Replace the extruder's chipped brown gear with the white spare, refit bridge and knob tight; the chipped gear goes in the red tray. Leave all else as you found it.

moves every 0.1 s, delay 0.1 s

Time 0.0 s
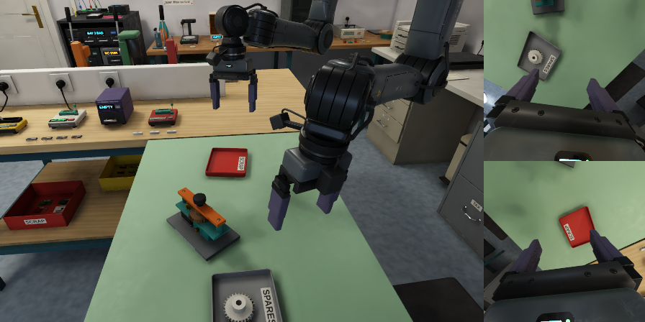C533 R496581441501599488405504531094e561547506 L526590345488599504588509546094e594549407

hold
B500499504
B499497514
B498494527
B497490540
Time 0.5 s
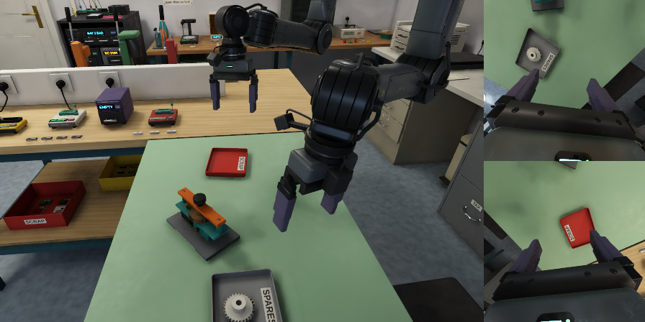C533 R497581440501599488404504528094e560547506 L529590344488599504587509549094e595549408

B497488552
B497486561
B496484568
B496483572
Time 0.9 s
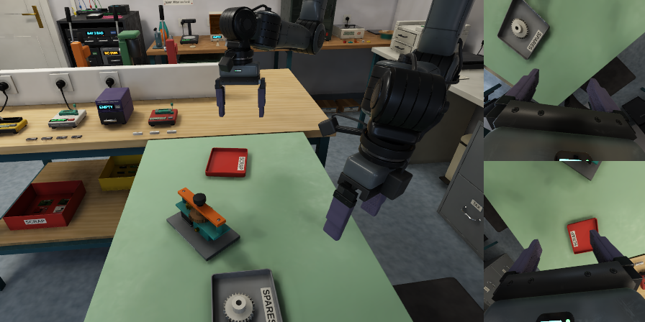C533 R502581430503599488401504512094e554547506 L550590341487599502578509562094e603549414

B496483574
B496483572
B496484568
B497485562
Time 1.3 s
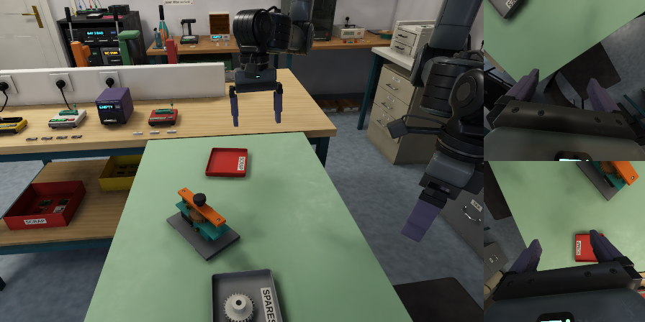C533 R513581418506599489401504487094e544547504 L582590344487599498560509580094e616549428

B497487554
B497490544
B498493532
B499496518
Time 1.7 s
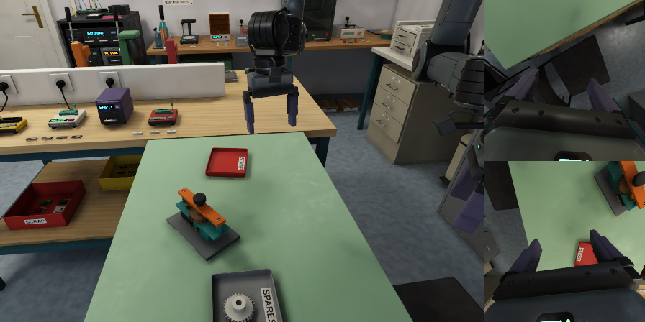C533 R520581412507599490403504474094e540547502 L598590348488599497549509587094e620549436

hold
hold
hold
hold
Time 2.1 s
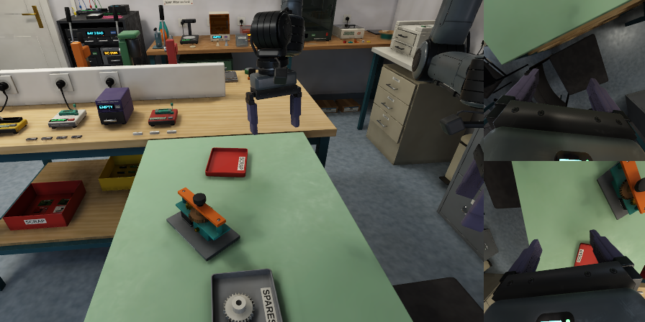C533 R521581411507599490404505473094e539547501 L600590349488599497547509588094e622549437

hold
R500501500 L500501500
R500507500e500507500 L500507500e500507500
R500516500e500516500 L500515500e500516500
R500522501e500521500 L500522500e499521500
R500524500e501521500 L500525500e498521501
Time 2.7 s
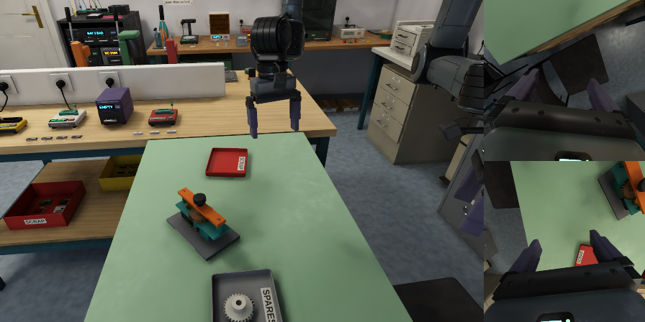C533 R521586411507599490404505473094e539552501 L600595349488599497547509588094e621555437

R500524500e501521500 L500524500e498520501
R500522500e501520500 L500522500e500520500
R500517500e499520500 L500517500e502520499
R500509500e497516499 L500509500e503516499
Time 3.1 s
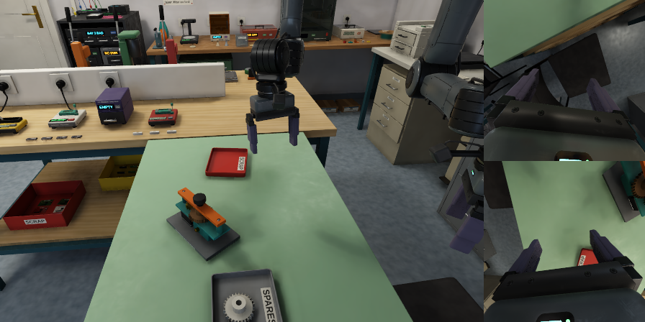C533 R521597412508599490404505473094e539562501 L600605349488599497547509588094e621564438

hold
hold
L500500500
hold
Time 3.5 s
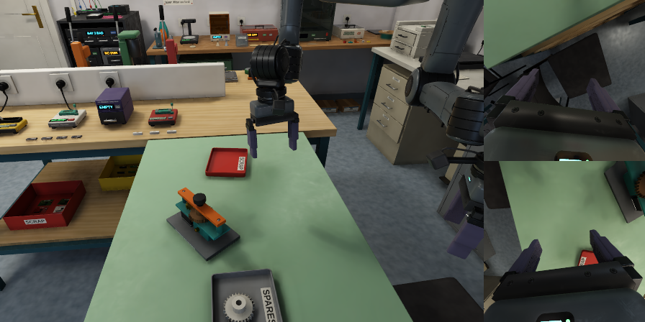C533 R521598411507599490404504472094e538563501 L600606349488599496547509588094e622565437

R500500500500500500460 L500500500500500500460
R495500499498492505460 L496500501500500500460
R488500498495480511460 L489499503500501500460
R479500497493468518500 L479498506497517499500
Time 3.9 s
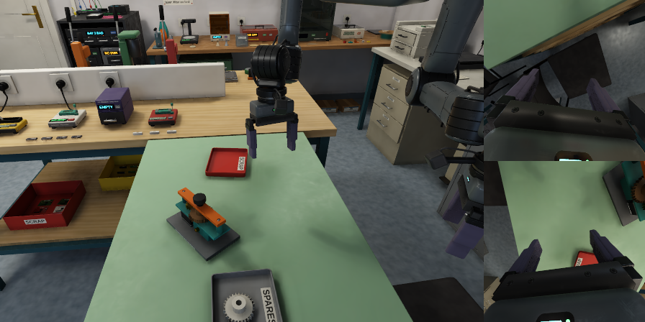C533 R520598411503599488407499464093e538563502 L599606349488599497547509588094e622565437

R473500495493458525460 L470497508492540498500
R471500495494452529473 L462496509487552499500
R472499495496451530500 L456495510483555500500
R474498495499452530500 L452495511481555499468
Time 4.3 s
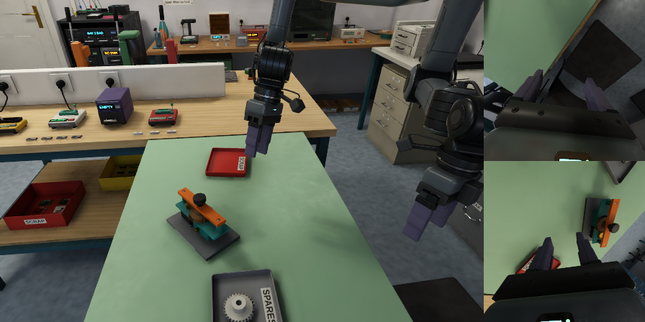C533 R508598409478594472455465418045e527564511 L584604352486598490589517543073e622565441

R474498494501452531500 L450494511480555499500
R475498494502453532500e432470519 L450494511482554497500
R476498496504454533500e425457513 L450494512484554495500
R475497496506454535500e431450505 L451495512486554493500
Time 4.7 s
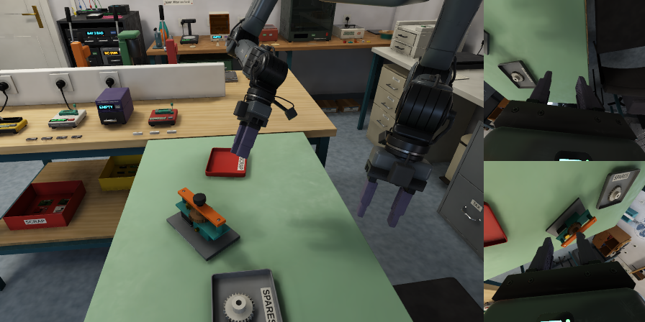C533 R497597407463579451538465414045e502555521 L563602357476595478590513458048e624564445

R477498497507455535500e443449500 L451495513488553491500
R477499498508457536500e456452498 L452495514488553490500
R478499499509457537500e467457498 L452495514487553490500
R479499500510458538500e474462499 L452495514487553491500
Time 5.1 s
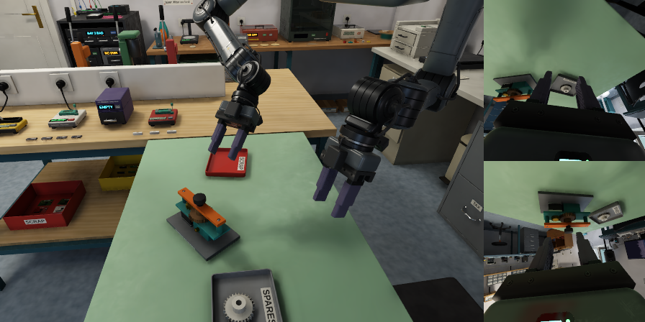C533 R487596405463564433591511460045e476534521 L541600363473594481530489405048e621566435

R478499501510459539500e479466499 L453495513488553491500
R478499502510459539500e483468500 L452495513488554491500
R478500503511459539500e485468499 L452495514488554490500
R478500505511460539500e487469498 L453496515489554489500
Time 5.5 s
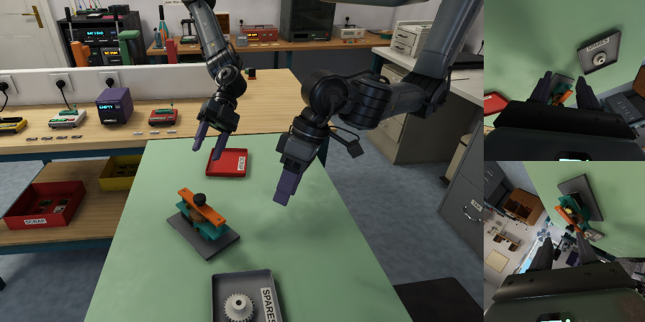C533 R478595406474556421573564521045e466518520 L520598368473595485450473418048e609565424

R476500506510460540500e489471497 L453497514491554488500
R475501507509460539500e492477502 L454499514493554488500
R475502508509459539500e495484506 L454500515494555488500
R474502511509460538500e497489509 L456501515496555488500
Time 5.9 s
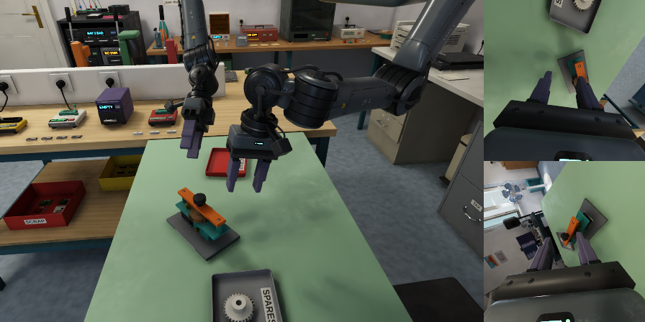C533 R467596408490556418501583556045e461506520 L499597374481598492403480487048e588558414

R473502512508461536500e497488505 L458502514497554488500
R472502513507460535500e497487500 L462503513498554490500
R470502515507458535500e497487497 L468503510499555491500
R467502517506457534500e497489492 L478502507500556493500
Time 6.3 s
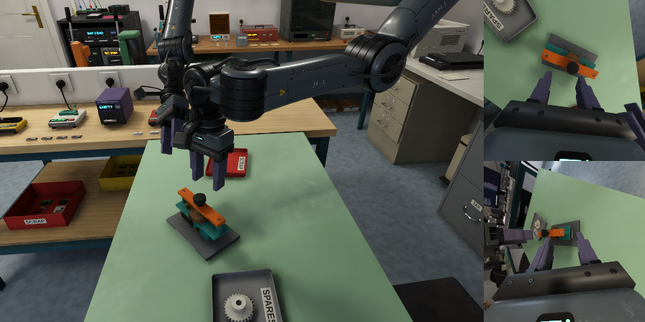C533 R453597415508566425421550536045e460499521 L480598381496600498431499573048e561533397

R466502519504456532500e498491489 L487501504501556496500
R468502519503459527500e499495487 L495502502501541498500
R471503518501464523500e500496485 L499501500500518500500
R477502514500471517500e501499486 L500501500500504500500
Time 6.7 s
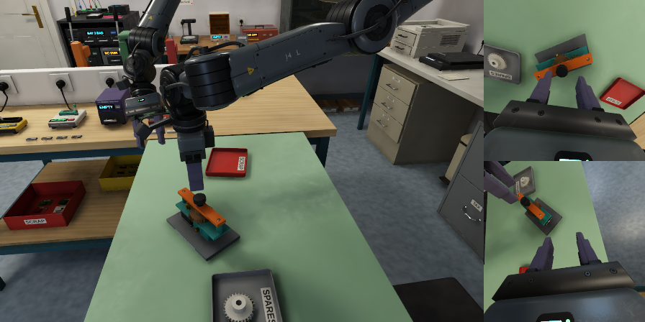C533 R440597421520574435402515487045e459497518 L476598382500600500483500598048e554522394

R484501510500480511500e501501489
R491501506500489506500
hold
R500501500500499501500
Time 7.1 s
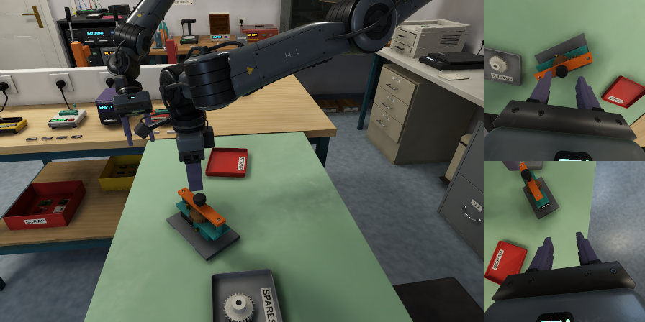C533 R434598425525577441408500461045e460496513 L476598382500600500484500599048e554521394

R500500500
hold
L501505499
L502513498
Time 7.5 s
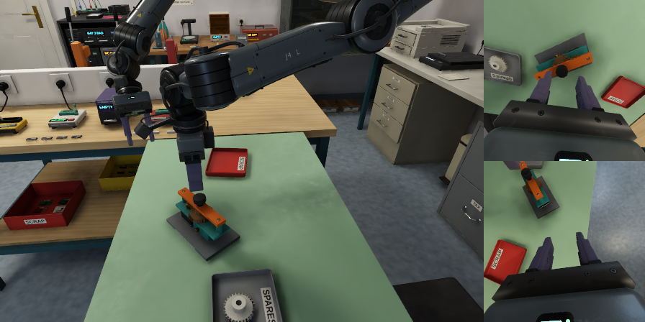C533 R434598425525577441408500461045e460496513 L476598382500600500483500599048e554521394

L503518498
L502519498
L501517498
L500515499
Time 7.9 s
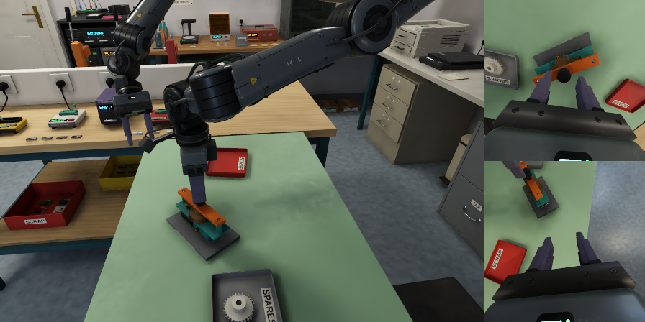C533 R434598425525577441408500461045e460496513 L477606381501600500483500599048e554523395

L500513500500500501500
L500512500
L501508499
L500503500
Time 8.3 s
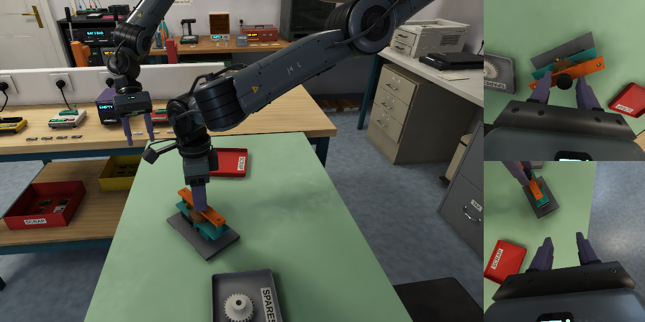C533 R434598425525577441408500461045e460496513 L477612380500600500483500599048e554523396

hold
hold
L500500500500500500460
L500500500500500500460
L500500500500500500460
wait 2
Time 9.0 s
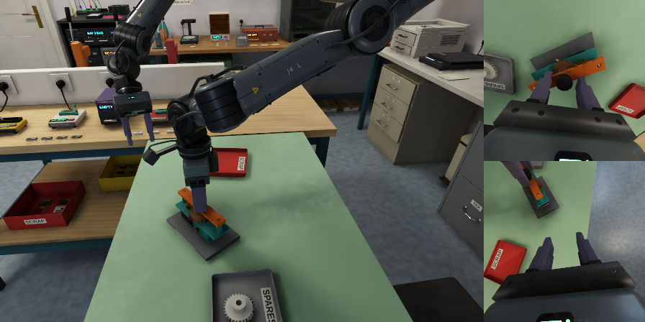C533 R434598425525577441408500461045e460496513 L477612381500600500483500599047e554523396

L500500500500500500461
hold
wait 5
L500500500500492500500
L500500500500484500500
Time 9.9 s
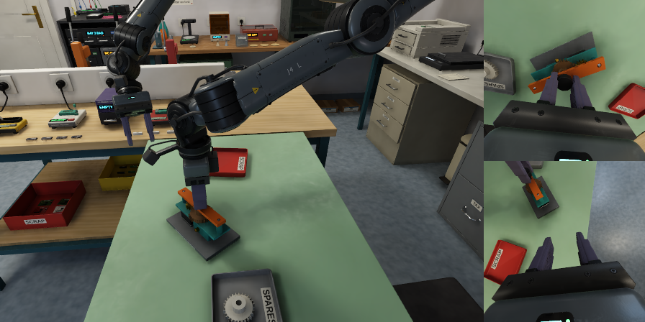C533 R434598425525577441408500461045e460496513 L477612380500600500483500599028e554523396

L500500500501478500500
L500500500501476500500
L500500500500484500500
hold
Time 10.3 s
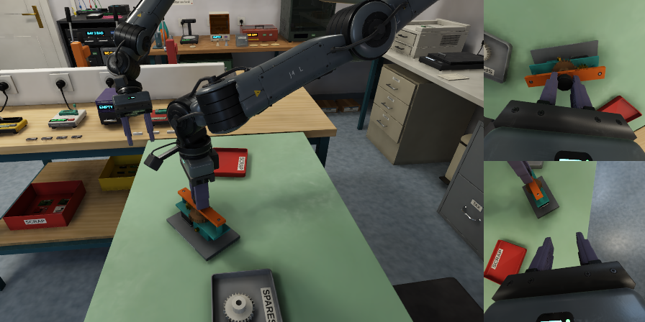C533 R434598425525577441408500461045e460496513 L477612381500600500452500588028e556526396

hold
L500500500501478500500
L500500500501455500500
L500500500501447500500
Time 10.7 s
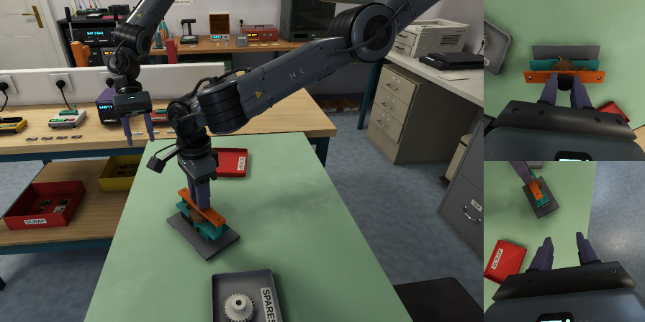C533 R434598425525577441408500461045e460496513 L477612381500600500432500573028e557529397

L500500500501447500500e510518511
L500500500500447500500
L500500499500447500500
L500500499500447500500
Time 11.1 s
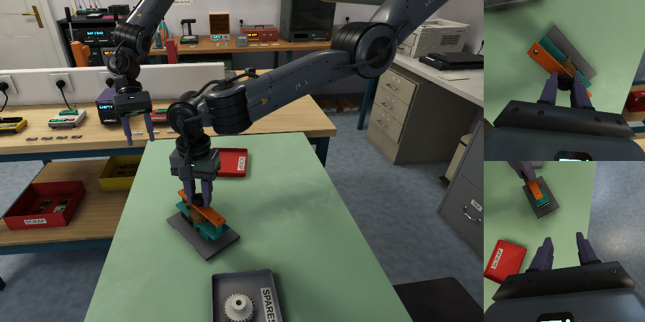C533 R434598426525577441408500461045e460496513 L477612381500600500400500501028e561535402

L500500499500447500500
L501500499500447500500
L501500499500447500500
L501500500500447500500
